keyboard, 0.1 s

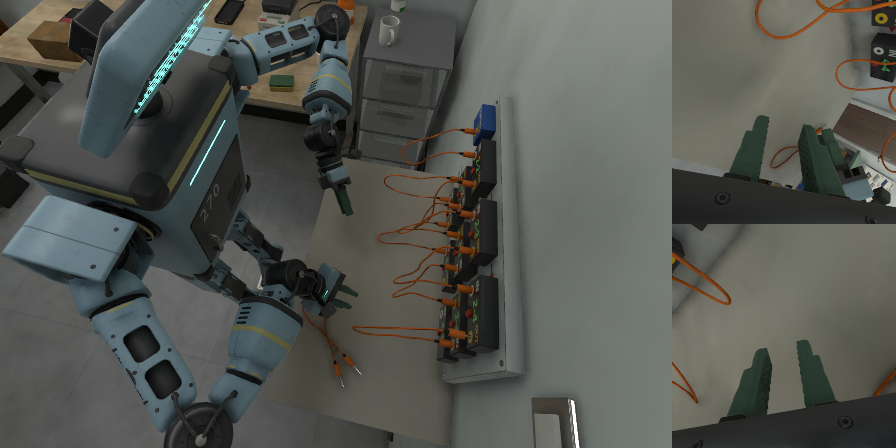R 37 815 222, 67 74 -3, -47 39 -79, 25. L 32 767 458, 33 67 -67, 26 -74 -62, 29. Base. Camera 896, 0 88 47, 100 0 0

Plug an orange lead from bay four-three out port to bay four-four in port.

R> a4 f5 s17 k3 e2 j2 L> a4 r3 s11 q1 j4 z3
